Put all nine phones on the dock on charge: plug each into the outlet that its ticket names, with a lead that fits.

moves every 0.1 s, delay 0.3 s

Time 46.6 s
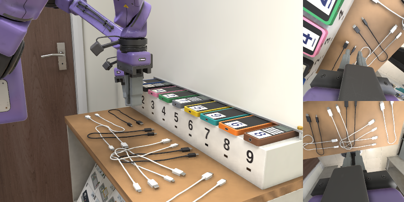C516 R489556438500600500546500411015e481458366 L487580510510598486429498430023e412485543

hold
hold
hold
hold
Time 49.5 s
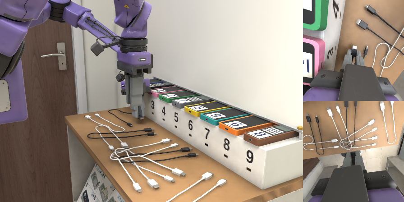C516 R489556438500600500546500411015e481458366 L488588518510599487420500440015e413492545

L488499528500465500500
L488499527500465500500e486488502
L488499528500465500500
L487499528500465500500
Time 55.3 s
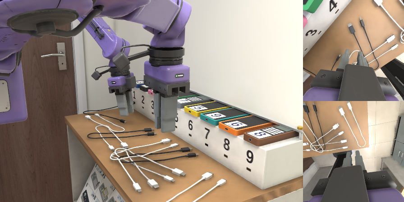C516 R507558396500600500546501411015e475492319 L481584491513599492442501418027e419478534

L502501445499528500500e524515481
L501501456499522500500e520512482
L500501473499514500500e512508489
L500500488e506504495
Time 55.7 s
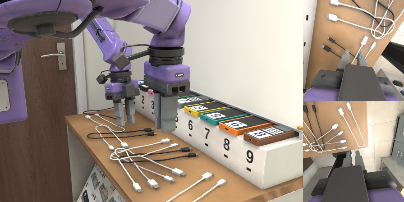C516 R507557396500600500546500411015e475492319 L481584471509599488417500444027e429483526

L500499497500502500500e501502500
hold
hold
L500502501
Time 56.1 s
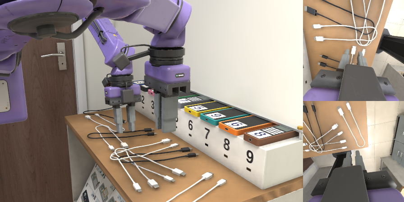C516 R507557396500600500546500411015e475492319 L482584462506599486409500458027e432485523

L498510504
L496520507500499500500
L494526509
L495527508
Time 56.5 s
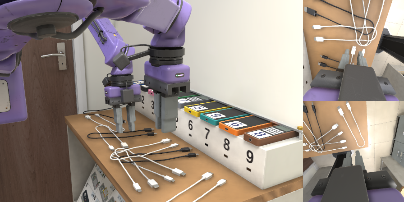C516 R507557396500600500546500411015e475492319 L482585462506599486409500458027e432485524

L496523505
L498518502
L499511501
hold
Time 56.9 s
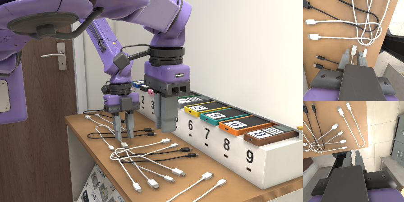C516 R507557396500600500546500411015e475492319 L480593465506599486410500457027e434489524

L500502500
L500501500500500499473
L500500500
L500500500500500500500
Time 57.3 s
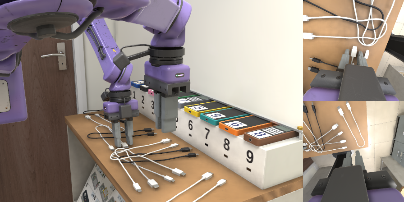C516 R507557396500600500546500411015e475492319 L480597465506599486410500457027e435490524

hold
hold
hold
L500485502500499500500e494493505
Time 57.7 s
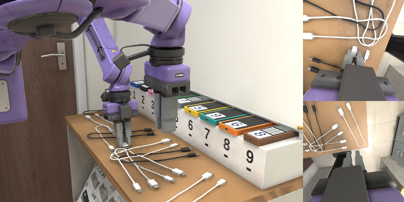C516 R507557396500600500546500411015e475492319 L480597465507599486410500457015e435490523

L500472506500496500500e487485510
L501467519500487500500
L501474533500477500500
L502485545500469500500
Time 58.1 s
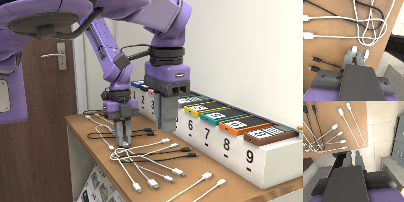C516 R507557396500600500546500411015e475492319 L480593466507599486410500455015e433488525

L503493550500466500500
L503498553500464500500e479487513
L503499553500464500500e480489512
L503499553500463499500e481490510
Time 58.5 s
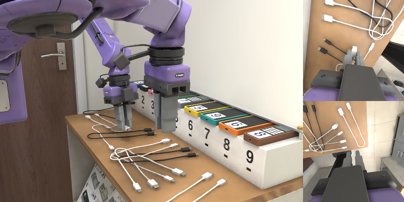C516 R507557396500600500546500411015e475492319 L481586481512599489432500426015e425481529

L502499553500464499500
L502499553500464500500
L502499554500464500500
L502499554501463500500e490493503
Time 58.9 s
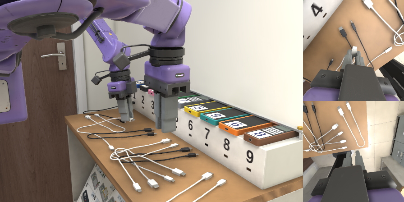C516 R507557396500600500546500411015e475492319 L481586499516599495469500405015e418477533

L502499553501463500500e492494502
L502499553501464500500
L502501551500465500500
L504507545500471500500
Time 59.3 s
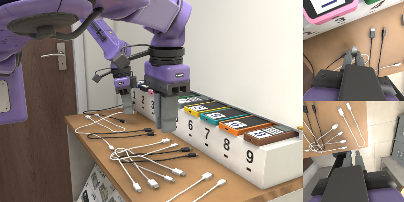C516 R507557396500600500546500411015e475492319 L482586515517599501507500400015e414475535

L507513536500478499500
L511513524
L513510515501494500500
L511504507
